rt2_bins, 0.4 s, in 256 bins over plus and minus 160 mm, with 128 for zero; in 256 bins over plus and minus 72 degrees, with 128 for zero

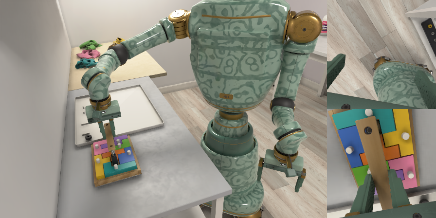R 572 -324 881, 0 0 -100, 70 -71 0, 23. L 401 254 709, 0 0 -100, 0 -100 0, 110. Base. Camera 1073 196 1373, -75 -42 -51, -45 89 -7

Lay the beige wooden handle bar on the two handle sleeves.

0 128 128 125 128 127 128 255 128 128 128 128 128 128 0 128 128 128
